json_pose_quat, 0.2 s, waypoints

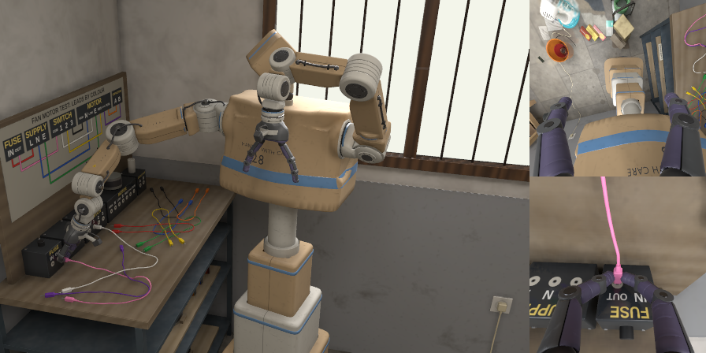R 404 -612 50, 11 -45 -89, 97 23 0, 6, tips 0 -12 145, 0 11 145. L 275 70 452, 0 0 -100, 0 -100 0, 126, tips 0 75 146, 0 -74 147. Base. Camera 1459 610 981, -84 -39 -38, -44 90 3
{"right": {"position": [0.404, -0.612, 0.050], "rotation": [0.188, 0.602, 0.761, -0.148], "gripper": 0.006, "thumb": [0.000, -0.012, 0.145], "index": [0.000, 0.011, 0.145]}, "left": {"position": [0.275, 0.070, 0.452], "rotation": [0.000, -1.000, -0.001, 0.001], "gripper": 0.126, "thumb": [0.000, 0.075, 0.146], "index": [0.000, -0.074, 0.147]}, "base": [0.000, 0.000, 0.000]}

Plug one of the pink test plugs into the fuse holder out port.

{"right": {"position": [0.404, -0.621, 0.048], "rotation": [0.193, 0.603, 0.758, -0.153], "gripper": 0.000, "thumb": [0.000, 0.014, 0.131], "index": [0.000, -0.024, 0.122]}}
